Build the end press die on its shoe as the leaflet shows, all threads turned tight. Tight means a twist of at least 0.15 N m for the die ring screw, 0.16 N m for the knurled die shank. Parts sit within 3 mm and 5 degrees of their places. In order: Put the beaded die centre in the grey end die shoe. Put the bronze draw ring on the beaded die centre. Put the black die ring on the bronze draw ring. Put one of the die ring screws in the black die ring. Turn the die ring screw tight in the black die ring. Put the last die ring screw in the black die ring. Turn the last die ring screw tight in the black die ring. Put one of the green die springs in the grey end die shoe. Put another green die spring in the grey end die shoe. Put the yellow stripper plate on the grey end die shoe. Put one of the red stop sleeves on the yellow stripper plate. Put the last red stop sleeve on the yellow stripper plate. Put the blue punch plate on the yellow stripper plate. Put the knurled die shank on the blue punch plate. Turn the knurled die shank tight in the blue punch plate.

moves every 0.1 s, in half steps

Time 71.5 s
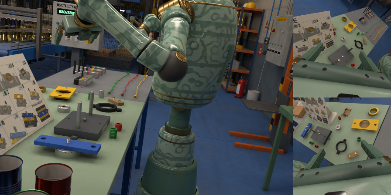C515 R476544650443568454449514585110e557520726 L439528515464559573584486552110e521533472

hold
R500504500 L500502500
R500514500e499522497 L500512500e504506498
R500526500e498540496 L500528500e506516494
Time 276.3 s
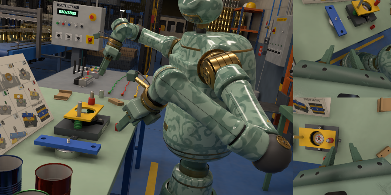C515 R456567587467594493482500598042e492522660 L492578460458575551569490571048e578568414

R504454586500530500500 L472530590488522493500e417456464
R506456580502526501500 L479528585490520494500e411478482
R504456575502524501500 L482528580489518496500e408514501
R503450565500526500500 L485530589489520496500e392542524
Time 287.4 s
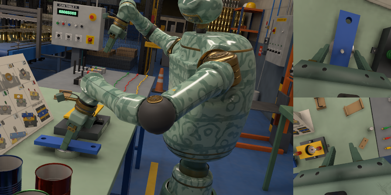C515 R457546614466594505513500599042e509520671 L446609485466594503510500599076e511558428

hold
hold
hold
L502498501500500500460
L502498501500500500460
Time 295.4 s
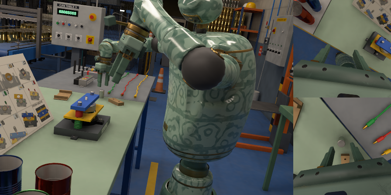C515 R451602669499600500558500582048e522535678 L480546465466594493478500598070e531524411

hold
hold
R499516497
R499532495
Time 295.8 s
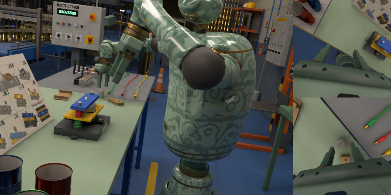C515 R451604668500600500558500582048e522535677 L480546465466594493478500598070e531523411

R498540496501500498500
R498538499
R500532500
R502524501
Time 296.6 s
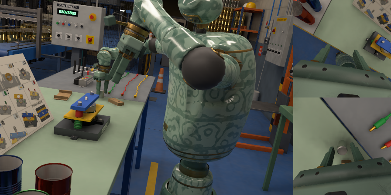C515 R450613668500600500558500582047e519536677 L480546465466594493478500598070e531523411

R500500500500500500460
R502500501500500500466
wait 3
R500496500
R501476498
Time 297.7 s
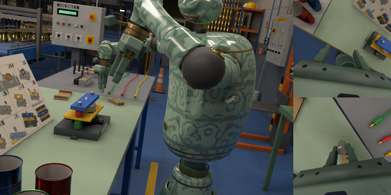C515 R450603662500600500550500587027e520535677 L480546465466594493478500598070e531523411

R498450413500464500500
R500456407500462500500
R501460405498462499500
R500462402498460499500
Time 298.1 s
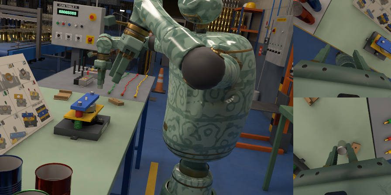C515 R450594645500600501527500596027e515533675 L480546465466594493478500598070e531523411

R498464401500460500500e451484478
R498466401500462500500e446482473
R500468402500462500500e444480469
R500470402498462499500e445482467
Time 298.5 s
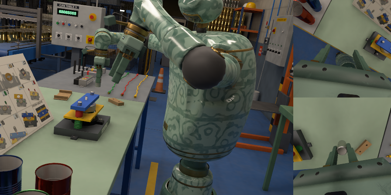C515 R450586621500600501495499600027e504530670 L480546465466594492478500598070e531523411

R498468401497462501500e444482462
R500470402499462502500e442480454
R501470401500462500500e440478448
R501470401500462500500e440478441
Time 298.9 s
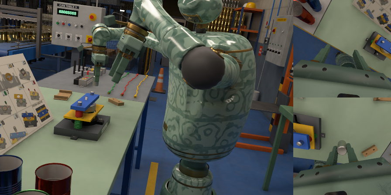C515 R449581603499600500470499595027e491525660 L480546465466594493478500598070e531523411

R498472401500462500500e444482438
R498474401498462499500e448478434
R500476402498462499500
R501476401499460502500
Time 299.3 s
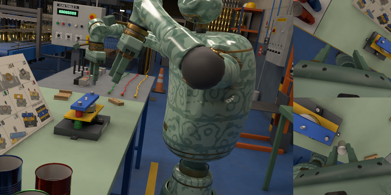C515 R449575579500600500441500581027e479520645 L480546465466594492478500598070e531523411

R499480400499460502500
R499484400499462502500
R498490401498464499500
R499502411498470499500
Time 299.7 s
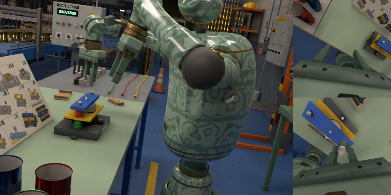C515 R449572557500600500420500561027e471517626 L480546465466594492478500598070e531523411

R500516426499478502500
R500524453
R498526480
R498518496498500499500
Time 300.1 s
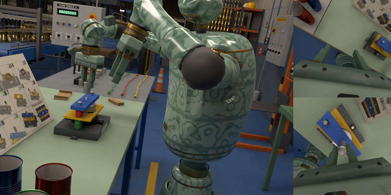C515 R449576545500600500415500552027e468519616 L480546465466594493478500598070e531523411

hold
R502498501
hold
hold
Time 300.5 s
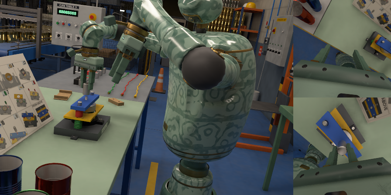C515 R449577545500600500415500552027e467520616 L480546465466594493478500598070e531523411

hold
hold
R501498503
hold
R502498501
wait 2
R503504502
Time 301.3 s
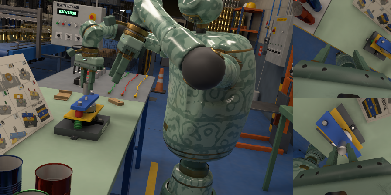C515 R449577546500600500415500552027e467520616 L480546465466594493478500598070e531523411

R503510502502498501500
R503512502
R503510502
R503506502
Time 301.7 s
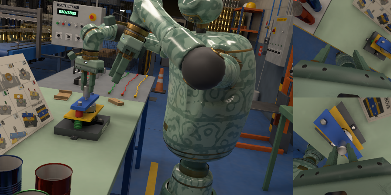C515 R449580546500600500414500551027e467521616 L480546465466594493478500598070e531523411

R502506501
R500506500
R500506500
hold
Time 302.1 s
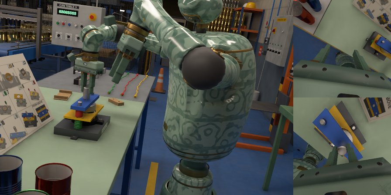C515 R449581546500600500414500551027e467522616 L480546465466594493478500598070e531523411

hold
R502502501500500500514
hold
hold
hold
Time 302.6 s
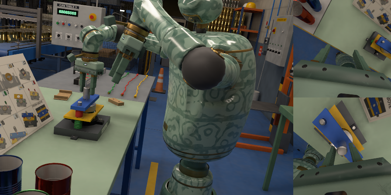C515 R449582546500600500414500551041e467522616 L480546465466594493478500598070e531523411

R501498498500480500500
R501498498500442500500
R500498500500416500500
R502498501500408500500
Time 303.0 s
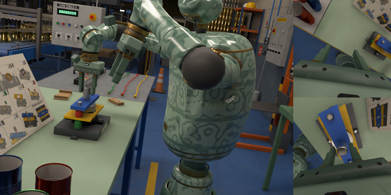C515 R449582546500600500403500526041e467521616 L480546465466594493478500598070e531523411

R502498501500406500500
R502498501500406500500
R500498500500406500500
R500500500500406500500
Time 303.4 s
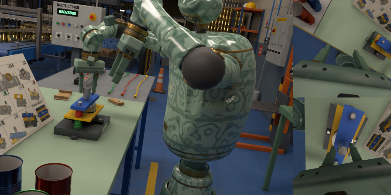C515 R449582546500600500413500450041e468517616 L480546465466594493478500598070e531523411

R500498500500406500500
R503498499500408500500
R503498499500408500500
R500498500500406500500
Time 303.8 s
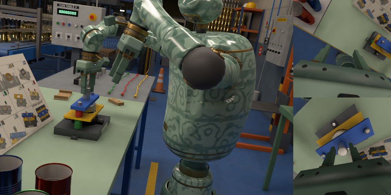C515 R449581546500600500457500410041e468515615 L480546465466594493478500598070e531523411

R500498500500428500500
R500498500500464500500
hold
hold
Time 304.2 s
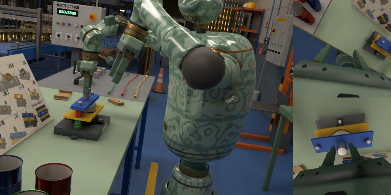C515 R449581546500600500499500400041e469514615 L480546465466594493478500598070e531523411

hold
R502500501500500500460
hold
hold
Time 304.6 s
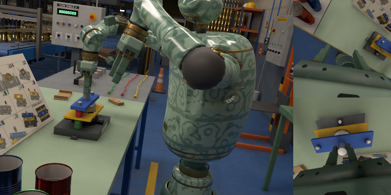C515 R449581546500600500499500400027e469514615 L480546465466594493478500598070e531523411

hold
R502500501500526500500
R502500501500568500500
R500500500500598500500
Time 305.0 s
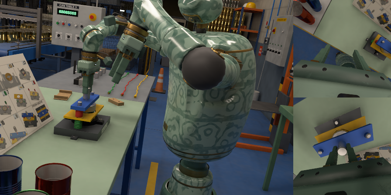C515 R449581546500600500476500403027e468514615 L480546465466594493478500598070e531523411

R502500501500606500500
R502500501500608500500
R501500503500608500500e496518502
R501500503500608500500
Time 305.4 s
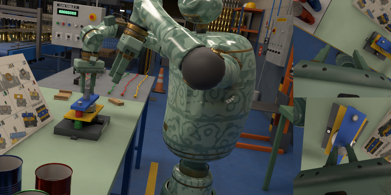C515 R449581546500600500409500458027e468517616 L480546465466594493478500598070e531523411

R501500503500610500500
R501500503500610500500
R501500503499608502500
R501500503499608502500
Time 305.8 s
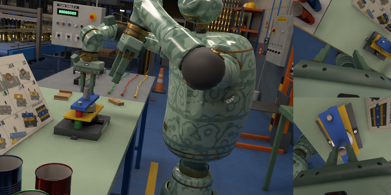C515 R449581546500600500407500537027e467520616 L480546465466594493478500598070e531523411

R501500503500608500500
R501500503500608500500
R503500502499608502500e498522503
R503500502499608502500
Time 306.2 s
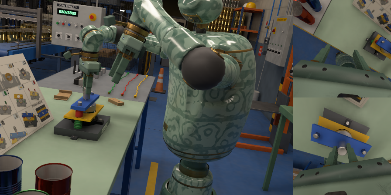C515 R449581546500600500453500588027e467524616 L480546465466594493478500598070e531523411

R502500501500608500500
R501500503500608500500
R502500501500608500500
R502500501500610500500
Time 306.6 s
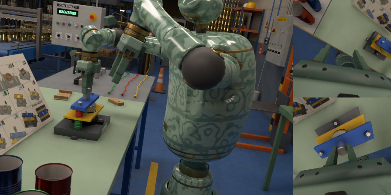C515 R449582546500600500541500591027e467529617 L480546465466594493478500598070e531523411

R502500501500608500500e498530499
R502500501502608501500
R502500501502608501500
R502500501501608503500
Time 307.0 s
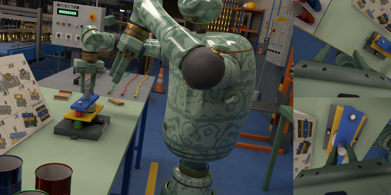C515 R449582546500600500594500534027e466534616 L480546465466594493478500598070e531524411

R502500501499608502500
R500500500500608500500
R500500500500608500500
R500500500501584503500
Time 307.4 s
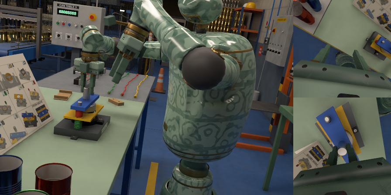C515 R449582546500600500594500465027e466540615 L480546465466594493478500598070e531524411

R500500500501542503500
hold
hold
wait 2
R500500500500500500514
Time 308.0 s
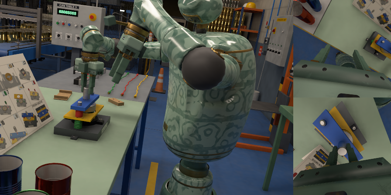C515 R449582546500600500586500448027e466541615 L480546465466594493478500598070e531524411

hold
hold
R500498500
R500498500501476503500
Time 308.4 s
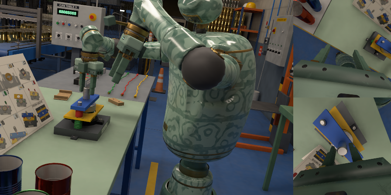C515 R449582546500600500585500448041e466541615 L480546465466594493478500598070e531524411

R502498501502432501500
R502500501500402500500
R500498500500394500500
R502498501500392500500
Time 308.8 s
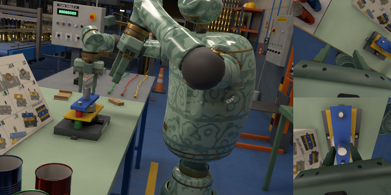C515 R449582546499600500598500518041e466536616 L480546465466594493478500598070e531524411

R502498501501392498500
R500498500501392498500
R500498500500392500500e501482503
R502500501500392500500
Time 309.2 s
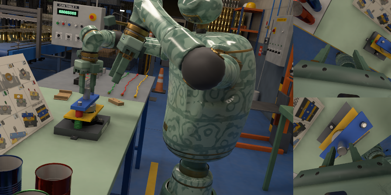C515 R449582546500600500555500584041e466531616 L480546465466594493478500598070e531524411

R502500501500392500500
R500498500500392500500
R500498500500394500500
R500498500500394500500
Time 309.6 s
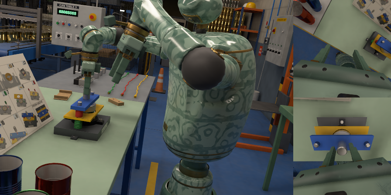C515 R449582546500600501478499598041e467526616 L480546465466594493478500598070e531524411

R502498501500392500500
R502498501500392500500
R502500501500392500500
R500500500500392500500
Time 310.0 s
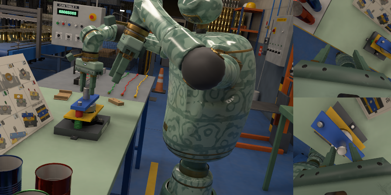C515 R449582546500600500414500552041e467522616 L480546465466594493478500598070e531524411

R500498500500392500500
R500498500500392500500
R503498499500392500500
R503498499502392501500
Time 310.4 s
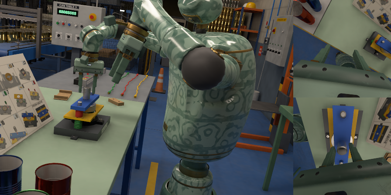C515 R449582546500600500401500484041e468518616 L480546465466594493478500598070e531524411

R502500501503392499500
R500498500501392498500
R500500500500392500500
R500498500500392500500
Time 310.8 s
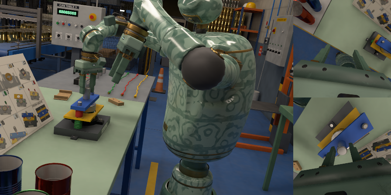C515 R449582546499600500452500412041e468515615 L480546465466594493478500598070e531524411

R502500501501392498500
R502498501500416500500
R500498500500458500500
hold
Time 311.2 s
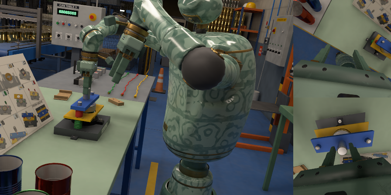C515 R449582546500600500498500400041e469513615 L480546465466594493478500598070e531524411

hold
R502500501
R502500501500500500460
hold
hold
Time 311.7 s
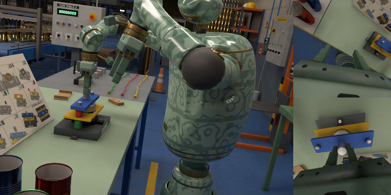C515 R449582546500600501498501400027e469513615 L480546465466594493478500598070e531524411

hold
R502498501500524500500
R502500501500568500500
R502500501500598500500e497516505
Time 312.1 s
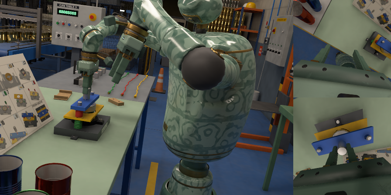C515 R449582546500600501476501403027e469514615 L480546465466594493478500598070e531524411

R500500500499606502500
R500500500499608502500
R500500500499608502500
R500500500499608502500
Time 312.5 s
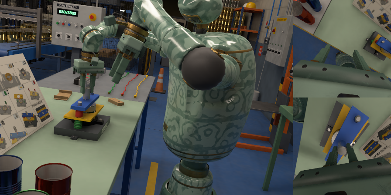C515 R449582546500600501414501450027e468517615 L480546465466594493478500598070e531524411

R500500500499608502500
R501500498499608502500
R501500498499608502500
R500500500499608502500
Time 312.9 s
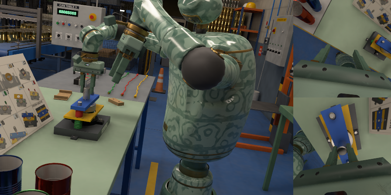C515 R449582546500600501402500518027e467520616 L480546465466594493478500598070e531524411

R500500500499608502500
R500500500501608503500e497522501
R500500500501608503500
R500500500499608502500
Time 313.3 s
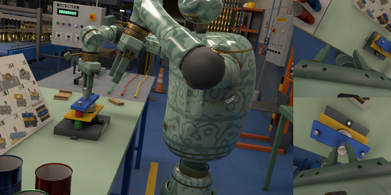C515 R449582546500600500453500588027e467525616 L480546465466594493478500598070e531523411

R500500500501610503500
R500500500501608503500
R500500500502608501500
R500500500500608500500
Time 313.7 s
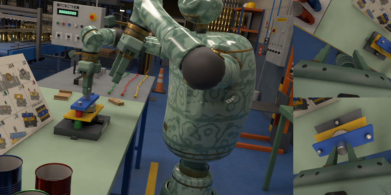C515 R449582546500600500521500598027e466529617 L480546465466594493478500598070e531523411

R500500500501608503500
R500500500502608501500
R500500500500608500500
R500500500499608502500e499530497
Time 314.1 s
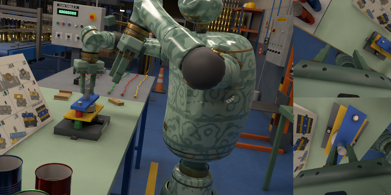C515 R449582546500600500590500543027e466533616 L480546465466594493478500598070e531523411

R500500500500608500500
R500500500500608500500
R500500500501608503500
R500500500499584502500
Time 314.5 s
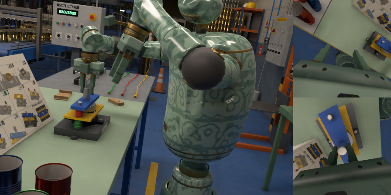C515 R449582546500600500597500474027e466539615 L480546465466594493478500598070e531524411

R500500500500542500500
hold
hold
R503500499500498500514
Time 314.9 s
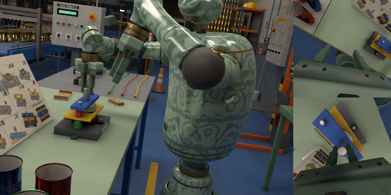C515 R449582546500600500585500448027e466541615 L480546465466594493478500598070e531524411

hold
hold
R500498500
R500498500501492503500
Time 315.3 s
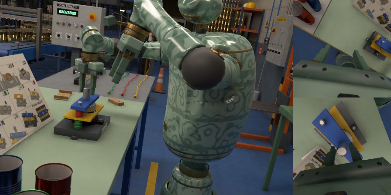C515 R449582546500600500586500448041e466541615 L480546465466594493478500598070e531524411

R502500501502456501500
R502500501500416500500
R500498500500396500500
R500498500500392500500
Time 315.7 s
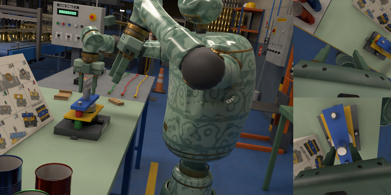C515 R449582546500600501600501498041e466537616 L480546465466594493478500598070e531524411

R502498501501392498500
R502498501501392498500
R500498500500392500500
R500498500500392500500
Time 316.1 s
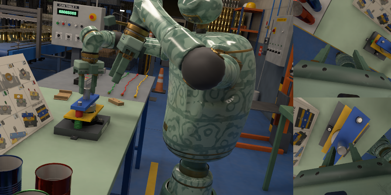C515 R449582546500600501571500571041e466531616 L480546465466594493478500598070e531524411

R502498501500392500500e502482501
R502498501500392500500
R501500503500392500500
R499500502500392500500
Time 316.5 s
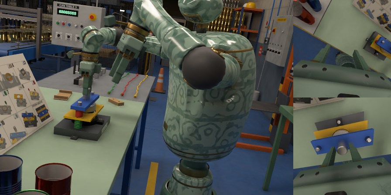C515 R449582546500600501498499600041e467527616 L480546465466594493478500598070e531523411

R500498500500392500500
R501498498500392500500
R502500501500392500500
R502498501500392500500
